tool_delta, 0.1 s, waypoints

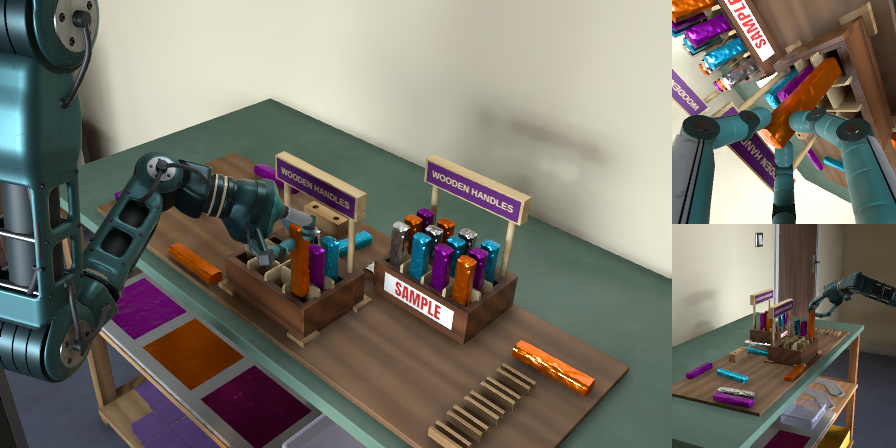R -52 630 933, 51 71 49, -86 36 37, 24, tips 0 -22 152, 13 7 151, -20 12 152. Base. Camera 834, 1 55 84, 100 -2 0

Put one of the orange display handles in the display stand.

R503502505500500501484t499515494i500500500m515484490 B500500500
